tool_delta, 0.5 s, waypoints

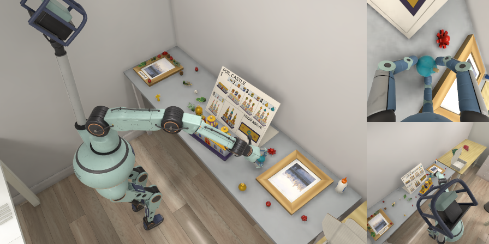R 278 1450 958, 55 80 23, 70 -29 -65, 44, tips 0 -32 146, 23 13 147, -28 16 147. Base. Camera 1474, -8 75 65, 99 10 0

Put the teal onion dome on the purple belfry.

R500500500500500500481t500513496i484491492m518489492 B500500500
